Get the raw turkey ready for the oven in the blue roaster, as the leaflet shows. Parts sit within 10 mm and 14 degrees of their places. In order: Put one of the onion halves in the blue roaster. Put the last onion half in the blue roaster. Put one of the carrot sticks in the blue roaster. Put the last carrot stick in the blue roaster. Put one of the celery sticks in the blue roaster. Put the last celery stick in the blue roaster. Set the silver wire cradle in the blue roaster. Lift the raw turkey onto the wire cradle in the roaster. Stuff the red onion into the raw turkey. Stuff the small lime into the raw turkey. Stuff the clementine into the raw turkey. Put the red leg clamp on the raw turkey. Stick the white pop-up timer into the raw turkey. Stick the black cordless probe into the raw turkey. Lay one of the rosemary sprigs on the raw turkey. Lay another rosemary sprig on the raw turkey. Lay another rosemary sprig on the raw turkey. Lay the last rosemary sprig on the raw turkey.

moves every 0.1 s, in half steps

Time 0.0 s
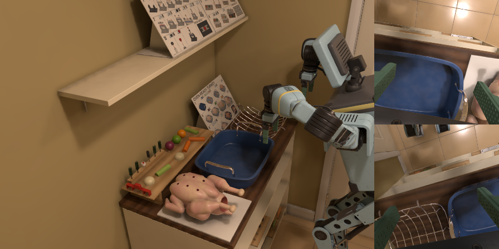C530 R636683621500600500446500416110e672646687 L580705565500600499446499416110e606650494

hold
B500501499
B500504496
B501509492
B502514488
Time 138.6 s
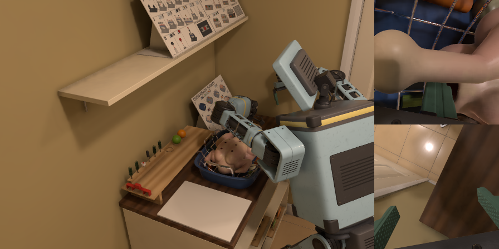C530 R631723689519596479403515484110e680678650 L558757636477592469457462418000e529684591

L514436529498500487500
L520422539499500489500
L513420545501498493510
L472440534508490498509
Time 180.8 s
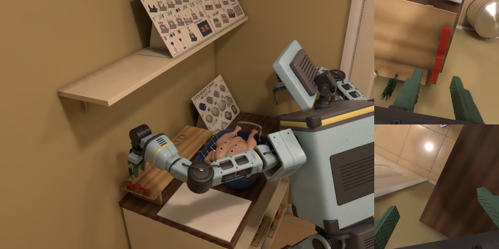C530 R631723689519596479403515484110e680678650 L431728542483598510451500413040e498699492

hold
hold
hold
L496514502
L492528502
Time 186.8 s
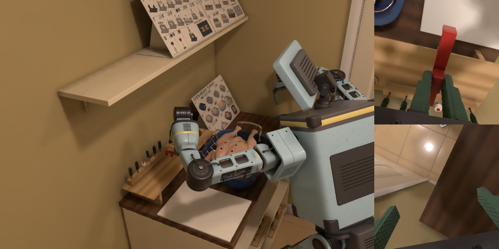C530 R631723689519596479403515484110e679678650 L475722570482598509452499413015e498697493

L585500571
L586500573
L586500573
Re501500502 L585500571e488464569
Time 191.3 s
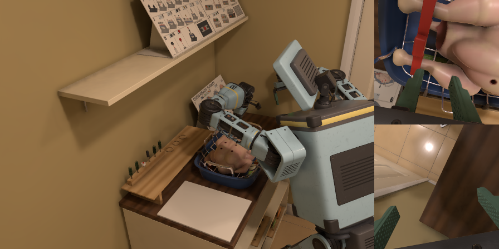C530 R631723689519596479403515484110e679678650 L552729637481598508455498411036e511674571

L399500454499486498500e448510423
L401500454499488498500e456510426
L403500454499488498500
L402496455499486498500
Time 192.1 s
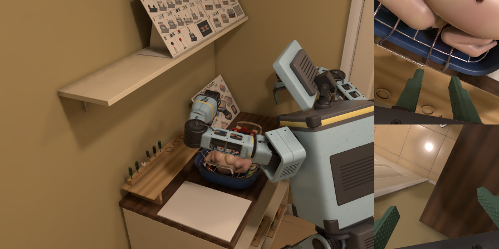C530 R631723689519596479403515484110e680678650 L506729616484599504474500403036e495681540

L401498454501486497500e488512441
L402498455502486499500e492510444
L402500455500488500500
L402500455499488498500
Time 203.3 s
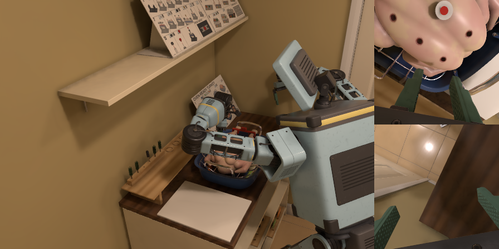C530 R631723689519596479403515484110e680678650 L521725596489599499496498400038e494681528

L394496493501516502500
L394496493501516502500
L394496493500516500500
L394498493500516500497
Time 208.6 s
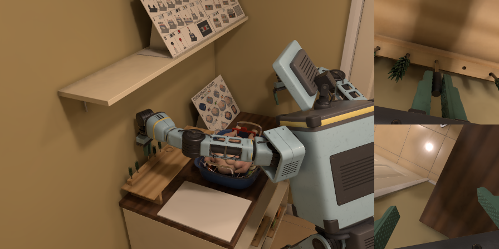C530 R631723689519596479403515484110e680678650 L433737592492600505452500412013e493688535

L499458498
L499462498
L500474500
L498486501
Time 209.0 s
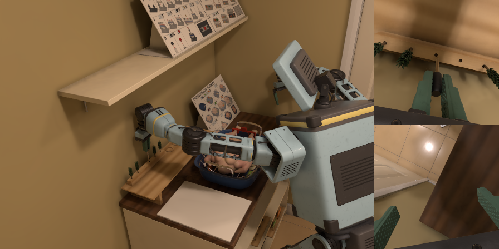C530 R631723689519596479403515484110e679678650 L433730591491600505452500412013e494686536

hold
hold
hold
L514498502e497492486
L529496504
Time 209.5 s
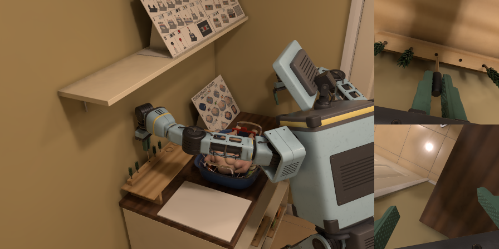C530 R631723689519596479403515484110e679678650 L434730592491600504452500412013e494685535

L547490505
L566490507499500498500
L583486510
L593484512
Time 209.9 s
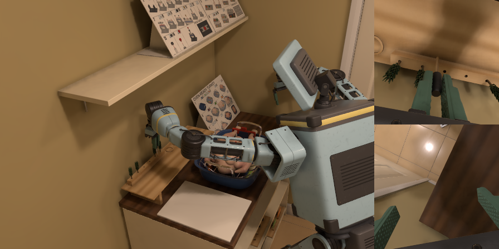C530 R631723689519596479403515484110e679678650 L445728593491600504452499412013e493685526

L600484512499502498500
L602484512
L602484512
L602482512
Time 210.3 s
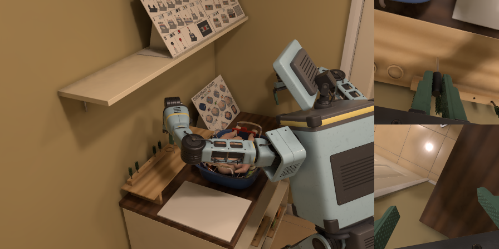C530 R631723689519596479403515484110e679678650 L469724596491599504451499413013e493686520

L603482513e504488498
L602484512498500496500
L602484512
L603482513499502498500
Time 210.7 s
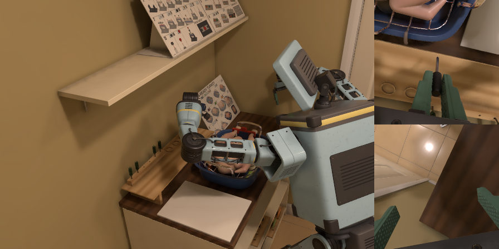C530 R631723689519596479403515484110e679678650 L490721598491600504451499413013e493684521

L603482513
L602484512e505476533
L602484512497500499500e507470537
L598484512
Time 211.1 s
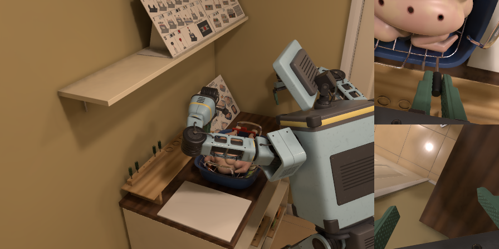C530 R631723689519596479403515484110e679678650 L512717601491600503451498413013e494679527

L589486512
L574488510499502498500
L555492506
L536494504
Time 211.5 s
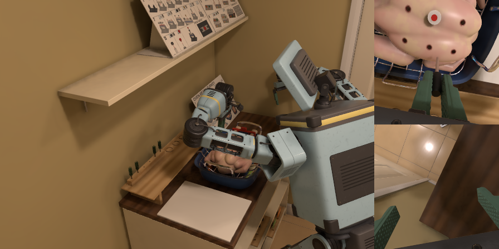C530 R631723689519596479403515484110e679678650 L528715603491600502450497413013e496675535

L519496502
L507500501499500498500
L500500500
hold
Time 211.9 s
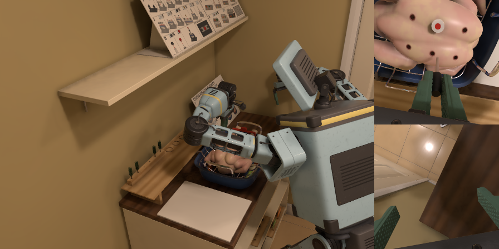C530 R631723689519596479403515484110e679678650 L530714603491600502450498413013e496674536

L500500500
L509500504503500501500
L516502510504500504500
L512510510
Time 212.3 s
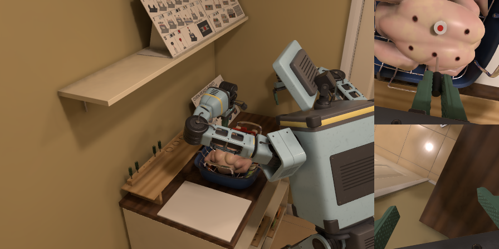C530 R631723689519596479403515484110e679678650 L532714604490599504450498413013e496674538

L502516508501500502500e502496504
L496520504
L495518503
L496520500
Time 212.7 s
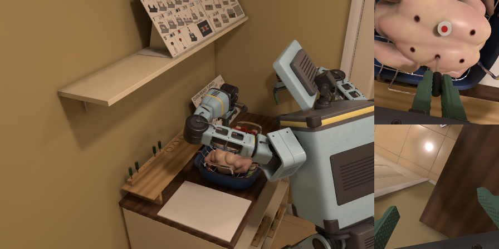C530 R631723689519596479403515484110e679678650 L532718605489599504450498413013e496674538

L496522500
L498528501
L500532500
L501530497
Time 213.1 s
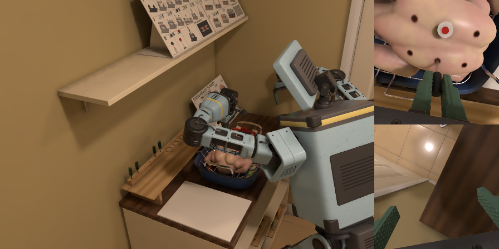C530 R631723689519596479403515484110e679678650 L531723605489599504450498413013e496677538

L501526497
hold
L500506500
hold
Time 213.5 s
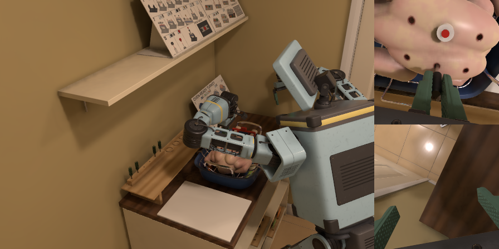C530 R631723689519596479403515484110e679678650 L532728605490599504450498413013e495678538

hold
L500500500500500500519
hold
hold
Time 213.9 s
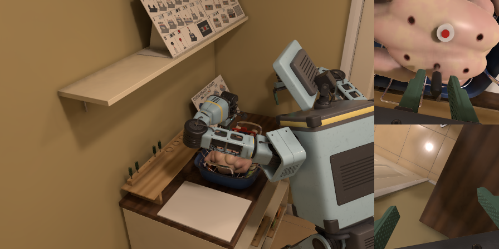C530 R631723689519596479403515484110e679678650 L532728605490599504450498413032e495678538

hold
L500496500
L500486500
L499470498
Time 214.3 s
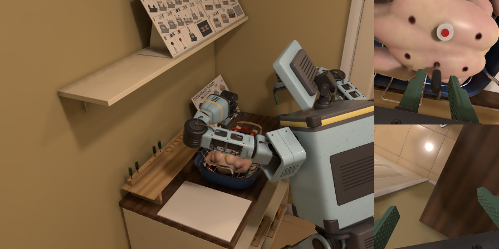C530 R631723689519596479403515484110e679678650 L532726605490599504450498413032e495678538

L493454495501500502500
L478444487
L445462474502500504500e495498453
L416490462502500504500e489516429
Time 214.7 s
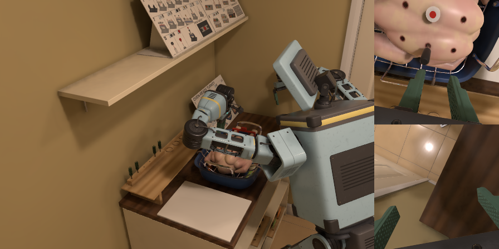C530 R631724689519596479403515484110e680678650 L523717601488599505450498413032e495676533

L402506455503498505500
L400508456503498505500
L400508456503500505500
L400506456504500507500
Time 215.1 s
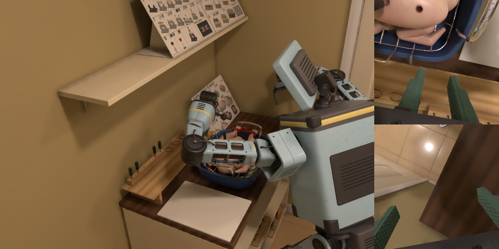C530 R631723689519596479403515484110e680678650 L502718591485599507451499413032e493684516

L402506455504500507500
L402506455503498505500
L400506456503498505500
L400508456504500507500
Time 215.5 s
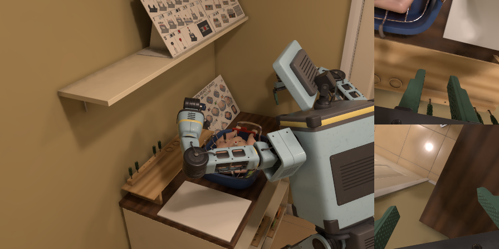C530 R631723689519596479403515484110e680678650 L481719582481598510451499413032e494691504

L402508455504500507500
L402506455504498507500
L401504458504498507500
L401506458504500507500
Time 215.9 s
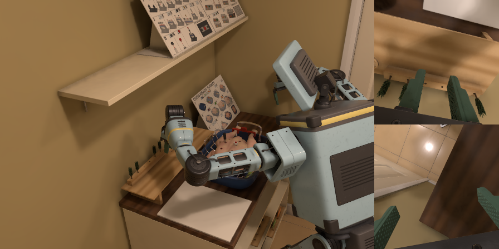C530 R631723689519596479403515484110e680678650 L460721572477597512452499412032e496694497

L402506455503500505500
L402506455504500504500
L401506458505498506500
L402506457504498507500
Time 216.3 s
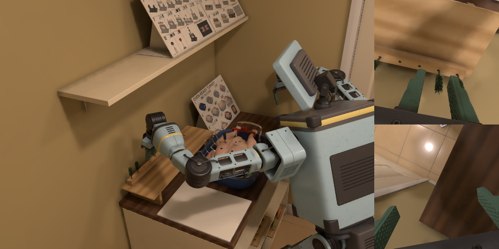C530 R631723689519596479403515484110e680678650 L438723562474596515452501412032e497695496

L411504462504500507500
L424504469503500505500
L445504479
L462502488502498504500
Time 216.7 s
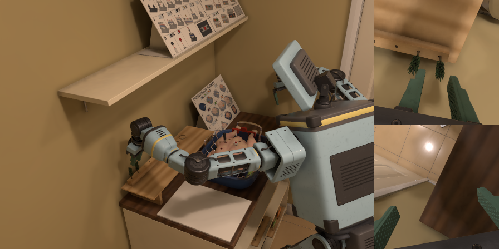C530 R631723689519596479403515484110e680678650 L424724556472595516452501412032e496694499

L482498496
hold
hold
hold
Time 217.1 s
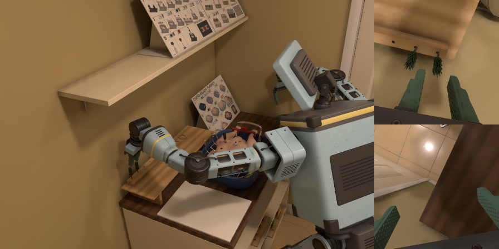C530 R631723689519596479403515484110e680678650 L423723556471594516452501412032e496694499

hold
hold
L494510501
L488524504
L481538507
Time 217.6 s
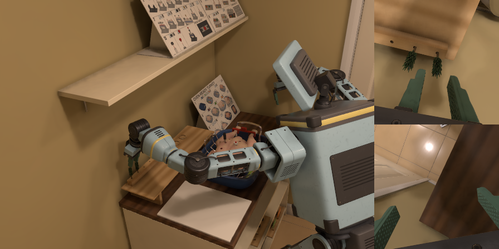C530 R631723689519596479403515484110e679678650 L421726556471594516452501412032e495694500

L478548509
L478554509
L481550507
L487540506
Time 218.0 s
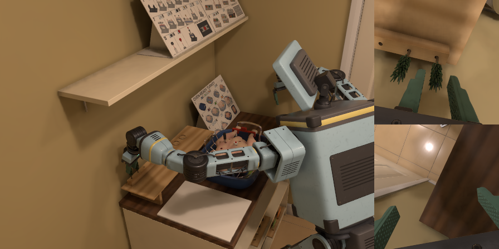C530 R631723689519596479403515484110e679678650 L417736558472594516452501412032e494694503

L491528504
L495514503
L498504501
hold
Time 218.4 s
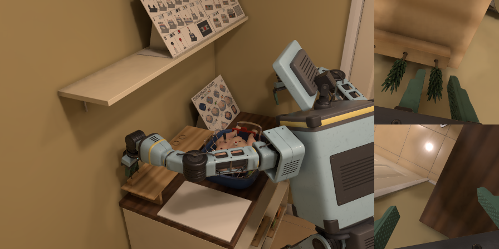C530 R631723689519596479403515484110e679678650 L416740559471594517452501412032e494695504

L500500500498500501497
hold
L500500500500500500497
hold
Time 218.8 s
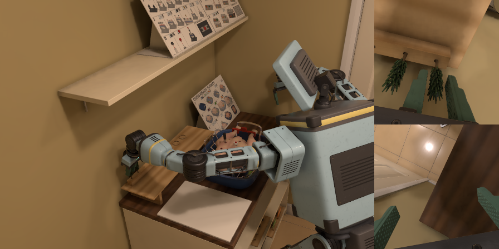C530 R631723689519596479403515484110e680678650 L416740559471594516452500412026e494695505

L500500500500500500497
L500500500
L500500500500500500497
hold
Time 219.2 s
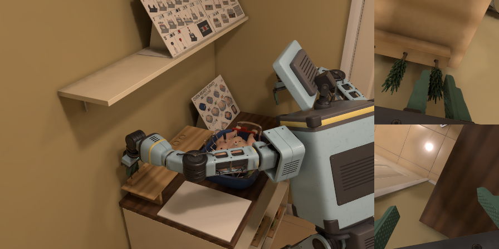C530 R631723689519596479403515484110e680678650 L416740559471594516452500412020e494695505

L500500500500500500497
hold
L499500498500500500497
hold
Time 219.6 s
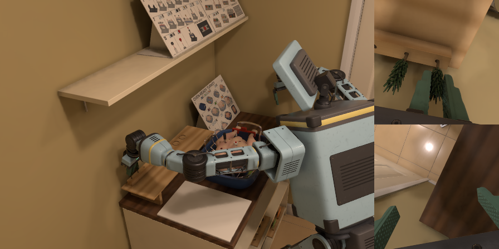C530 R631723689519596479403515484110e680678650 L416740559471594516452501412016e494695505

hold
L499492498500500500497
L499480498
L499466498
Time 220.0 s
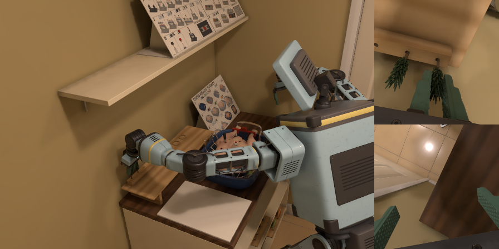C530 R631723689519596479403515484110e680678650 L416738559472594517452501412015e494694505

L499458498
L499464498
L500474500
L500486500
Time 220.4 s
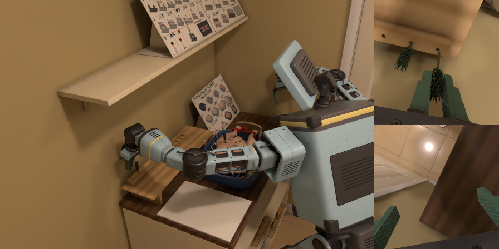C530 R631723689519596479403515484110e679678650 L416731558471594517452501412015e494693506

hold
L500500500
hold
L503500501
L513498504
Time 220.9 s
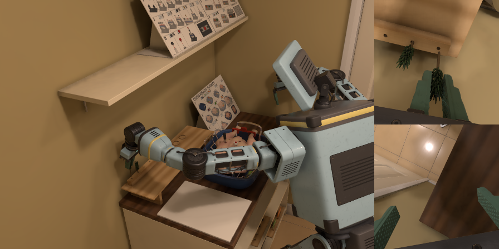C530 R631723689519596479403515484110e679678650 L416730559471594516452501412015e494693506

L527496509
L547494514
L568492520
L586488524497500499500
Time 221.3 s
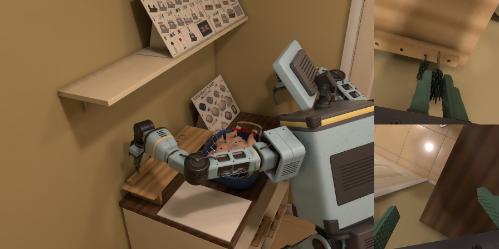C530 R631723689519596479403515484110e679678650 L428729562471594516452500412015e495694499

L598488529
L601488532499502498500
L601488532
L603486531
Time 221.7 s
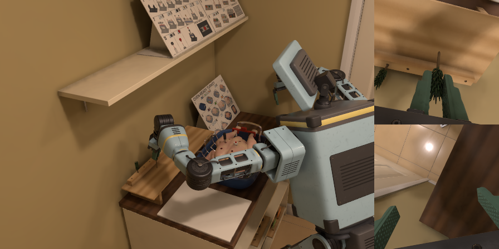C530 R631723689519596479403515484110e679678650 L449726569471594516452499412015e498696493

L603488531
L603488531499502498500
L601488532496502497500
L601486532
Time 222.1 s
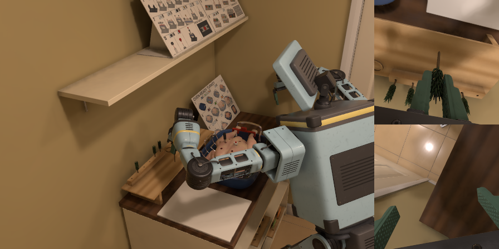C530 R631723689519596479403515484110e679678650 L471723575471594515451498413015e498695493

L603488531
L603488531
L603488531
L604486533498500496500e485482550
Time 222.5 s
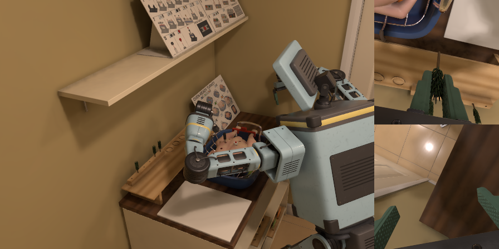C530 R631723689519596479403515484110e679678650 L493720581471595515451498413015e495693500

Re500496500 L604488533498502496500e487474558
Re501498502 L601486532e489468564
L599488529497500499500
L589488527
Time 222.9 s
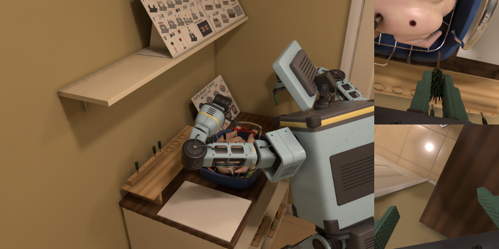C530 R631724689519596479403515484110e679678650 L514718588471595514451497413015e493687514

L579490523
L557494516499502498500
L537496511
L519498506
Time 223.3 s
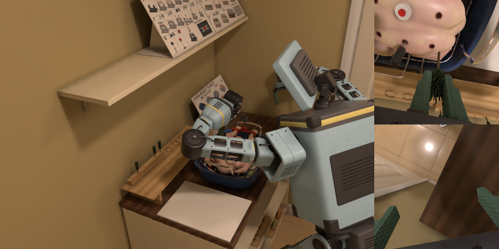C530 R631723689519596479403515484110e679677650 L525716591471595513450497413015e493683525

hold
hold
hold
L508500507
L513500513497498499500
